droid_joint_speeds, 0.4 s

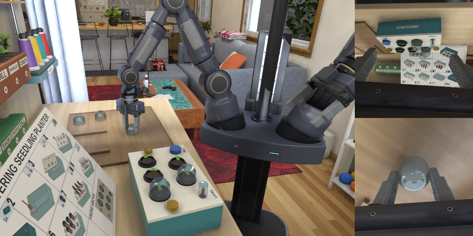R joints 60 11 1 117 -18 36 -34, 221 -500 894, 0 0 -100, 22 98 0, 47. L joints -2 -2 8 118 23 47 -72, 386 87 1123, 28 -62 -73, 91 40 0, 110. Torso joints 528. Base. Camera 1045 -21 1364, -86 -29 -41, -33 94 2

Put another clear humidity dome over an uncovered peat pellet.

[-0.15, -0.27, 0.08, -0.06, 0.02, 0.37, 0.14, 0.60, 0.00, 0.00, 0.00, 0.00, 0.00, 0.00, 0.00, 0.00, 0.000, 0.000, 0.000, 0.000]
